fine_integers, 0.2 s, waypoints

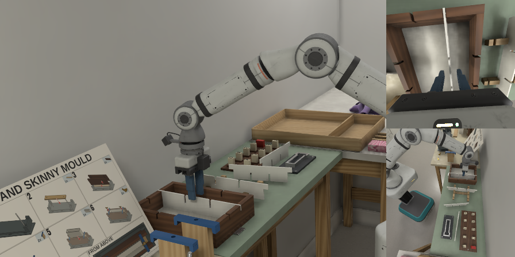R 605 384 74, -1 0 -100, 35 -94 0, 30. Camera -549 1188 662, 79 -55 -27, -59 -80 -8
60526,38352,7414,-30894,-5526,94,3015

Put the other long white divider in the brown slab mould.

61046,36760,9888,-30898,-5523,99,3015
